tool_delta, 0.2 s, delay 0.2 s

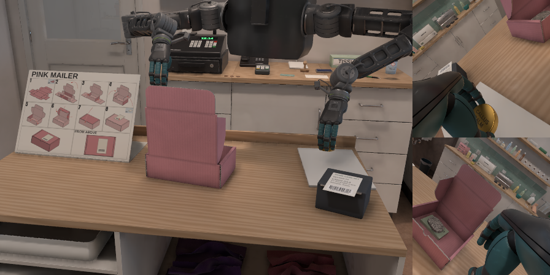R -141 306 1355, -1 99 -14, -7 -14 -99, 40, tips 15 19 124, 21 74 125, 4 75 125, -13 75 121. L 380 464 1229, 1 100 0, 47 -1 88, 48, tips 15 -16 124, 22 -77 125, 3 -79 126, -13 -71 122. Base. Camera 547, 0 34 94, 100 0 0

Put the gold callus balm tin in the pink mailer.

R500500500500500500501t500500500i500500500m499500500r500500500 L590462481500500506485t501479496i499513498m500509498r500500500 B500500500
